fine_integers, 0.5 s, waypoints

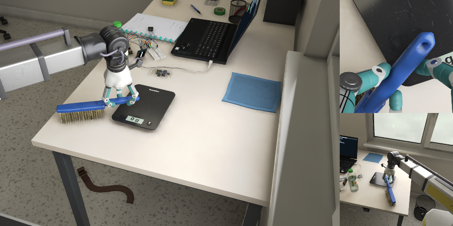R 432 501 810, -7 12 -99, 51 -85 -13, 36, tips 0 -16 150, 26 18 146, -27 14 145. Camera 865 -307 1544, -22 72 -66, 95 30 1
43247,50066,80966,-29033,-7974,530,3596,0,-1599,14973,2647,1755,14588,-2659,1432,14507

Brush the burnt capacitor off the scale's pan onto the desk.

43766,49201,80957,-29042,-8035,452,2150,0,591,13896,2292,217,14209,-2317,176,14218
